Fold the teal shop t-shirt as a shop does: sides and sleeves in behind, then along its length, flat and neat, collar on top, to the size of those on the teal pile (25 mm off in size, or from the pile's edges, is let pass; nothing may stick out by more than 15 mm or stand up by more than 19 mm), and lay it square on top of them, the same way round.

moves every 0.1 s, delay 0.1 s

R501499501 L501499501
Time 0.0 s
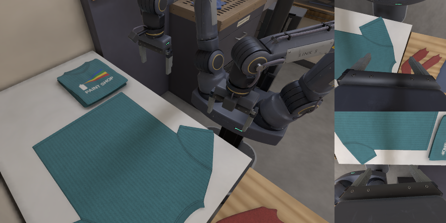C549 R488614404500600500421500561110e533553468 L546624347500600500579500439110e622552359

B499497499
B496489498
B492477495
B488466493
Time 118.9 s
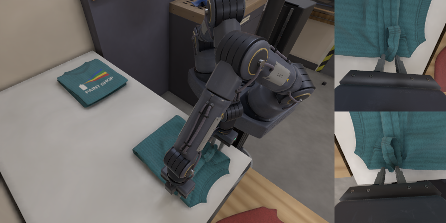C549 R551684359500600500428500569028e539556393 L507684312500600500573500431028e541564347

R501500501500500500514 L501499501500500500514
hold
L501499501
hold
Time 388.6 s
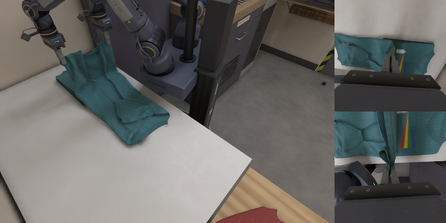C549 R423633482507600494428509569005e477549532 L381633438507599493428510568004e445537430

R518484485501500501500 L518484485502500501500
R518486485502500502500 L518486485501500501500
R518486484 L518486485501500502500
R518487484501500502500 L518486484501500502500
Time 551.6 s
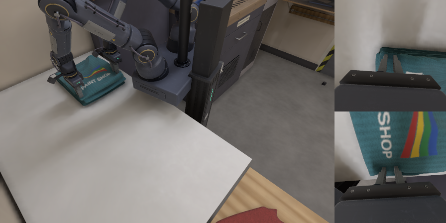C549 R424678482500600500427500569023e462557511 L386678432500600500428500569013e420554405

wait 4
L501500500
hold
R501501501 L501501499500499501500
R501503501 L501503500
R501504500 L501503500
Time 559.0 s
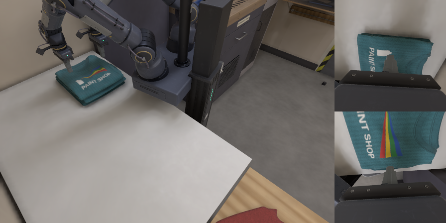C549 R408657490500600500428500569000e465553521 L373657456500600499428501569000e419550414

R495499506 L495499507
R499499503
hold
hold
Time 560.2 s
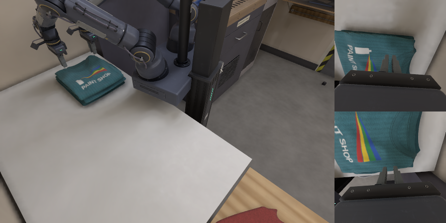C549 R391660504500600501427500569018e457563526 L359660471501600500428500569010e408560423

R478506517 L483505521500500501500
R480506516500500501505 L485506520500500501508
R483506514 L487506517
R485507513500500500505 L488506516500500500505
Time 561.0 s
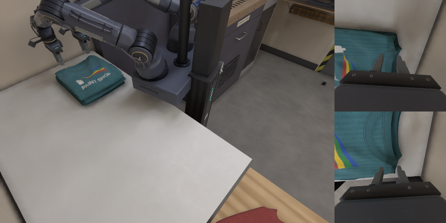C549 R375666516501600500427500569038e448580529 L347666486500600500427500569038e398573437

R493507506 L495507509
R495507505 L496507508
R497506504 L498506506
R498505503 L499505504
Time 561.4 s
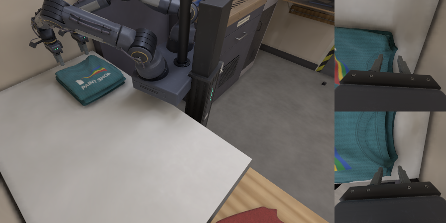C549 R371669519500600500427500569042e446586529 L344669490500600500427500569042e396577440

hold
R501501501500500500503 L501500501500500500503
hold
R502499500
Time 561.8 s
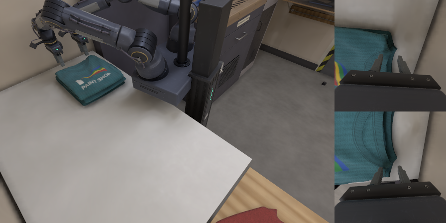C549 R371671519500600500427500569042e445588529 L344671491500600500427500569044e395579441

hold
hold
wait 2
R506497497500500500497 L505497495500500500497
R511494493 L508494490
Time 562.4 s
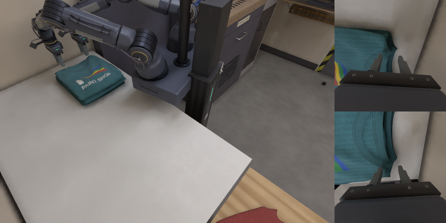C549 R371671519500600500427500569045e445588529 L344671491500600500427500569045e395579441

R515492490 L511492486
R516492490500500500497 L513492485
R517493489500500500497 L513493484500500500497
R518493487 L514493483
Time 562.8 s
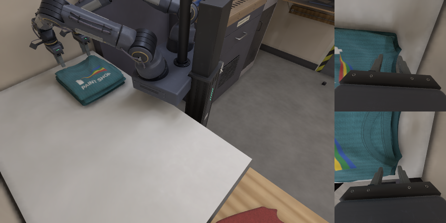C549 R376668515500600500428500569041e448580529 L347668485500600500428500569042e398574436

R520493486500500500497 L515493481500500500497
R522493486 L516493479
R523495484500500500497 L518495478500500500497
R524497483 L518496478
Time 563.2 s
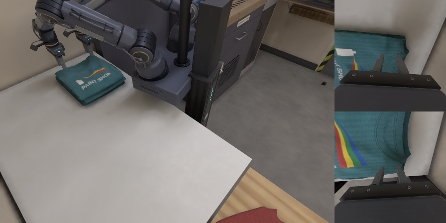C549 R384666509500600501427500569036e452572527 L353666477500600500427500569036e401567429

R525498482500500500497 L519498476500500500497
R526499481 L520499475
R528500479499500500497 L522500473500500500497
R530500478 L522500473
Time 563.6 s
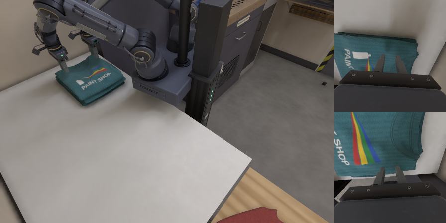C549 R394665501500600501427499569030e456564524 L361665467500600500427499569030e407561421

R531500477500500500497 L523500472500500500497
R531500476 L524500471
R531501476500500500497 L524501471500500500497
R530501478 L523501473
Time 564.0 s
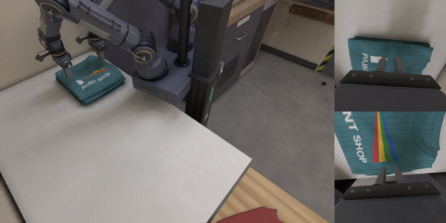C549 R406665491500600501428499569024e461558520 L370665454499600501427499569024e414555414

R529502479500500500497 L522501474499500500497
R528502479 L521501475
R526502481500500500497 L520502477500500499497
R524503483 L519503479
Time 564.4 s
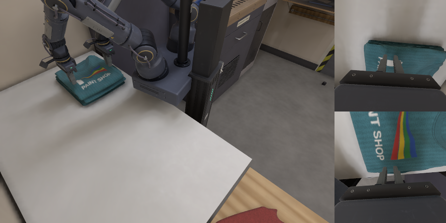C549 R418666481499600501428499569018e465553514 L379666443499600500427499569018e421550409

R522504483499500499497 L518504480500500500497
R521505484 L517505481
R519506486500500500497 L516506484500500500497
R517508488 L514507486
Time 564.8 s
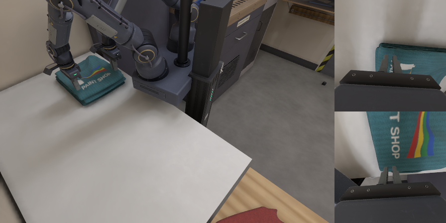C549 R427668474500600500428500569012e467552509 L386668434500600500427499569012e426548406

R512508491500500500497 L510507490500500500497
R508508495 L506507494e498505495
R504507498 L503507498e496506496
R502506500 L502507500
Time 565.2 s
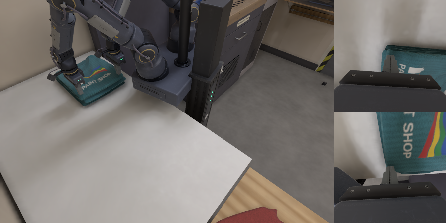C549 R432672470500600501428500569000e468553504 L390672429500600501427499569000e427548404

R501506500 L502506500
R501506500 L501506500
R501506500 L501506500
R501504501 L501505500
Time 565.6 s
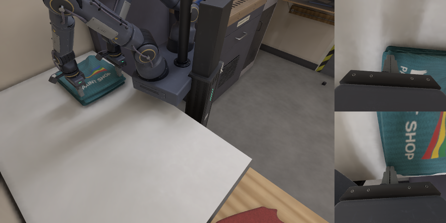C549 R432675469500600500428500569000e467554503 L390675429500600501427500569000e425550403

R501502501
L501500501
hold
hold
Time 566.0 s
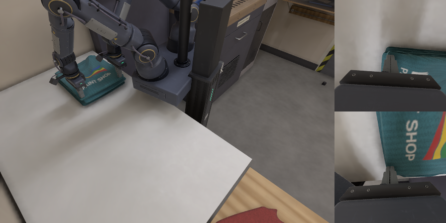C549 R432676470500600500428500569000e466555503 L390677429500600501427500569000e424551403

R501500500 L501500500
R501501500
R501501501 L501501501499500500500
R501501501 L501501501
R501502501 L501501501
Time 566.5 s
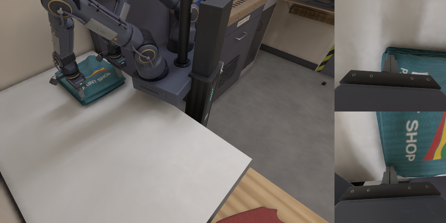C549 R432677470500600500428500569000e466555502 L390677429500600500427500569000e423552404

R501502501 L500501501
R500501502 L500501502
R500501502 L500501502
R499501502 L499501502
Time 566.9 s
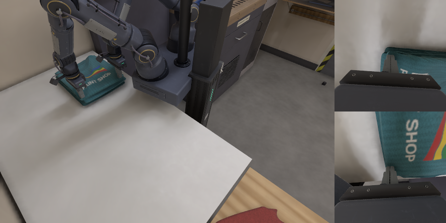C549 R432678470500600500428500569000e465556503 L390678429500600500427500569000e422552404

R499501502 L499501502
R499501503 L499500502
R499501503 L499500503
R499500502 L499500503
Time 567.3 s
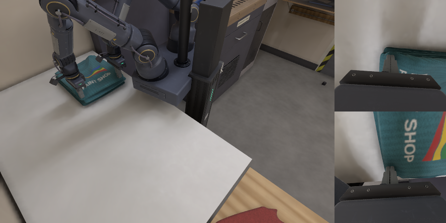C549 R431678471500600500428500569000e465556503 L389678430500600500427500569000e421553404

R499500502 L499500502
hold
hold
hold
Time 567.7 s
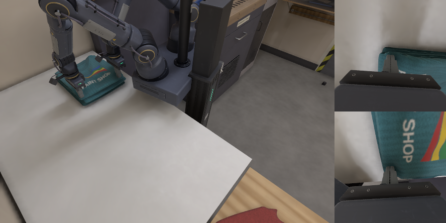C549 R430678471500600500428500569000e464557503 L388679431500600500427500569000e420553405

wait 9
R501500501 L501500501
R500500502
L500500502
R499500502499500501500 L499500502
R499500502 L499500502
R499500503 L499500502
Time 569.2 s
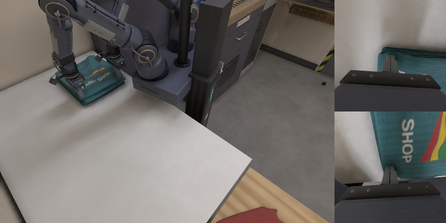C549 R430678472500600500428500569000e464557504 L388679431500600500427500569000e420554405

R499501502 L499500503
R499501502
R499500503 L500500502
R499500503 L499500502
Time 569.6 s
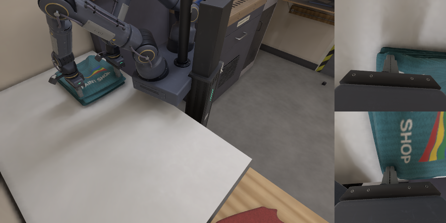C549 R429679473499600499428500569000e464557505 L387679432500600500427500569000e419554405

R499501502 L499500503
R499501502 L499500503
hold
R500500502 L500500501
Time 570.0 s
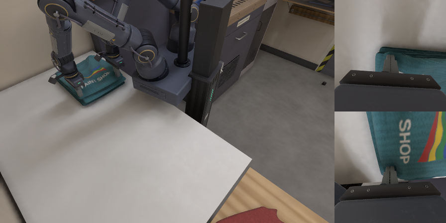C549 R428679473500600499428500569000e463557505 L387679433500600500427500569000e419554406

L500500501
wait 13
R501501501
R502502500 L501501500
R502503500 L502502500
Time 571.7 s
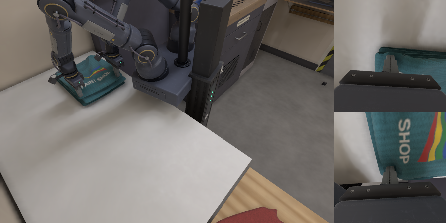C549 R428679474499600499428500569000e463557506 L386679433500600500427500569000e419555406

L502502500
R501503500 L501502500
hold
R502503501 L501503500
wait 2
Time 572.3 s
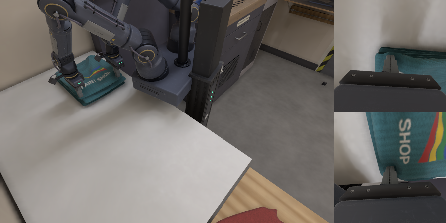C549 R428679473499600499428500569000e463558505 L386679433500600500428500569000e418555406

hold
R501504501
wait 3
R502502501 L501502500
L501501500
R502501501 L501500500
hold
hold
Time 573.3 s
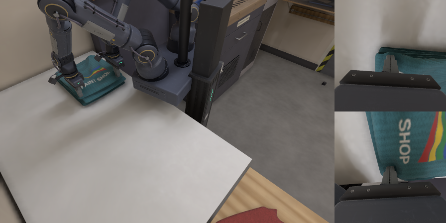C549 R428679473499600499428500569000e463557505 L386679433500600500427500569000e419555405

R501501500
L501500500
hold
R502501500 L502500500
hold
R503500500 L503501499
R503501499 L503501498
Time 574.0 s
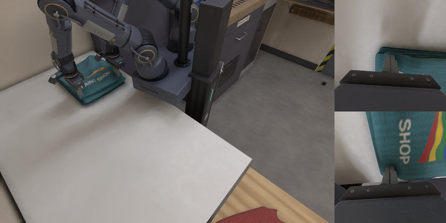C549 R428679473499600500428500569000e463557505 L387679433500600500427500569000e419554405

R503501499 L504500498
R504501498 L505500498500500500500
L505501497
R504500498 L505501497
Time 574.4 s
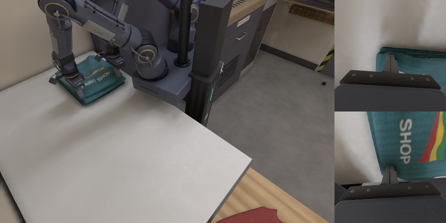C549 R429679473499600500428500569000e464557505 L387679432500600500428500569000e419554405

R505500498 L505500497
R505501497 L506500497
R504501497 L505501497
R504501497 L505501497
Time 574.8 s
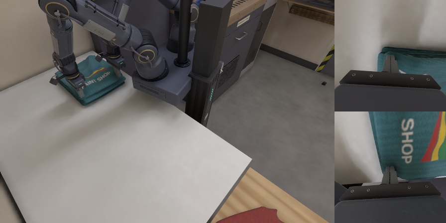C549 R430679472499600500428500569000e464557504 L388679431500600500428500569000e420554405

R504500497 L505501496
R505501497 L505500496
L505500497
R504500498 L506500497
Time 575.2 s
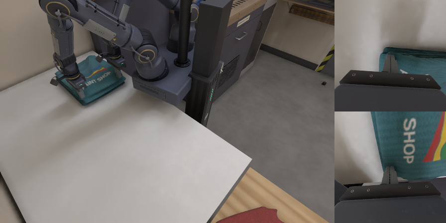C549 R431679471499600500428499569000e464557503 L389679430499600500428499569000e421553404

R504500498 L506501497
R504501497 L505501497
R504501497 L504500497
L504500498
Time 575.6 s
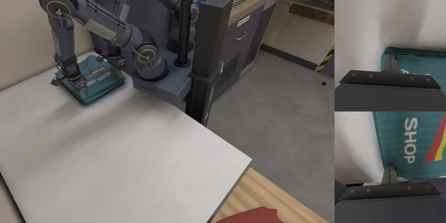C549 R431679471499600500428500569000e465557503 L390679429499600500428499569000e421553404

R503500498 L505501498
R503501498
hold
hold
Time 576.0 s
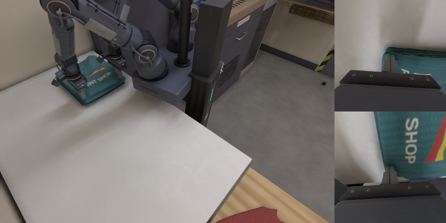C549 R432679470499600500428500569000e465557502 L391679429499600500428499569000e422553404

L503501499
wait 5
R502496499500499499500 L503497499
R503492499 L503494499
R503491499 L503493499500500499500
R503493499 L503493499
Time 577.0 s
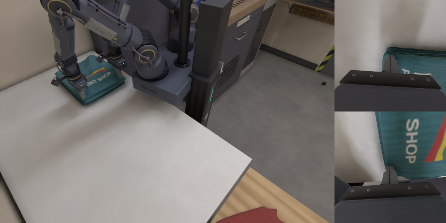C549 R432678470500600500427500568000e465556503 L391678429500600500428500569000e423552404

R505496496 L503495498
R507497494 L504497497
R506498495 L504499497
R504500498 L503500498
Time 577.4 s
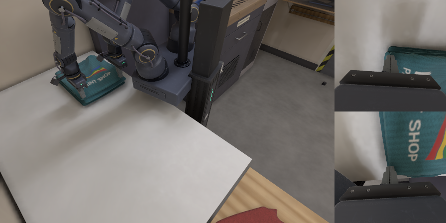C549 R434676468500600500427500568000e467555502 L392676428501600500428500569000e425551403

R502502499 L502501499
R501503500 L501502500
R501502501 L501502501
R501502501 L500502501
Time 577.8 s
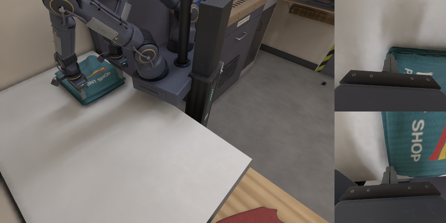C549 R434677468500600500427500568000e467555502 L393677427501600500428500569000e424551403

R501502501 L500502501
R500502501 L500501501
R500502502 L500501502
R500501502
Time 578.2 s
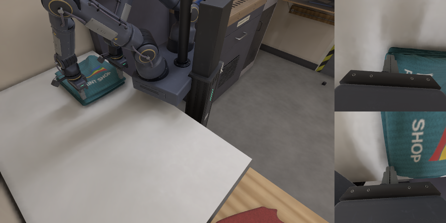C549 R434678468500600500427500568000e466555501 L392678427501600500428500569000e423552403

R499501502 L500501502
R499501502
R499501502 L499500502
R499500502 L499500502
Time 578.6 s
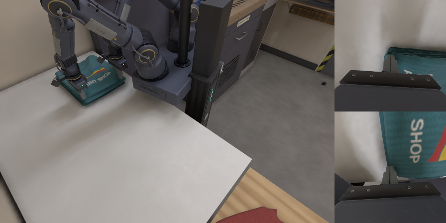C549 R433678469500600500427500568000e465556502 L392679428501600500428500569000e423552404

R499500503 L499501503
R499500503 L499500503
hold
hold
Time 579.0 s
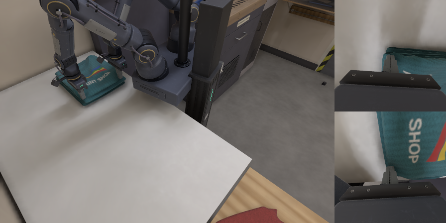C549 R432679470500600500427500568000e465556502 L391679429501600500428500569000e422553404

L501500500
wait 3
R501501500 L500500501
R500502501500501500500 L499501502
R500503501 L499501502499500501500
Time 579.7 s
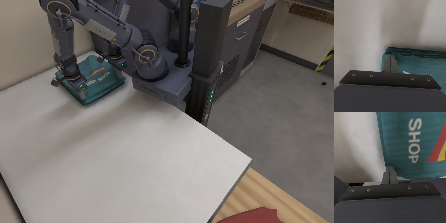C549 R432679470500600500427500568000e465557502 L391679429501600500428500569000e421553404

R500504501 L500502501
R501505501 L501502501
R501504501
R501504501 L500503501
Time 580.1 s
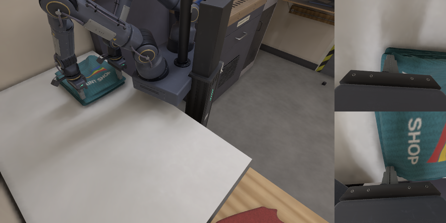C549 R432680470500600500428500569000e464557502 L390680429500600499428500569000e421553405

hold
hold
hold
L501503500
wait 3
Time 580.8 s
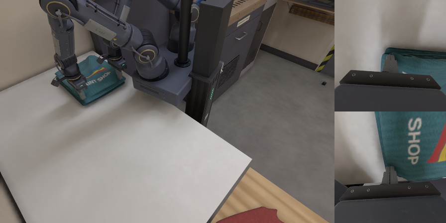C549 R432680470500600500428500569000e464558502 L390680429500600499428500569000e421553405

R501499501 L500498501
R501494501 L500493501
R501490502 L501489501501500500500
R501486501 L501486502
R501486501 L501486501
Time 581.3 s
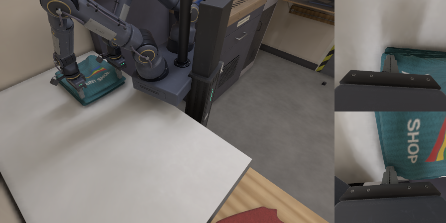C549 R432678470500600500428500569000e465556503 L390677429500600500428500569000e423552404

R500488502500500500506 L500488502500500500506
R496489505 L497489504
R493490508500500500509 L492490508500500500509
R488491514 L488490513
